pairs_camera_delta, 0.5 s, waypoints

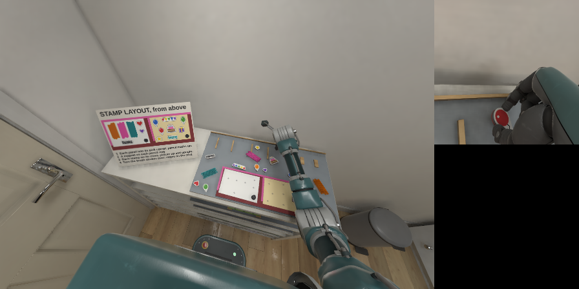R 336 11 784, 0 59 81, 76 -53 38, 11, tips 15 29 124, 15 65 125, 7 44 63, -10 41 57, -22 42 51. Base. Head 14 54. Camera 696, 0 -59 -81

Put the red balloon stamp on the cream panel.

position x=-35 y=+69 z=-83 rotation rx=-0.2 ry=+8.0 rz=+11.1 grip=-11 thumb thumb_x=+1 thumb_y=+7 thumb_z=-2 index index_x=+2 index_y=-8 index_z=-2 middle middle_x=+0 middle_y=+0 middle_z=+0 ring ring_x=+0 ring_y=+2 ring_z=-1 little little_x=+1 little_y=-1 little_z=+0
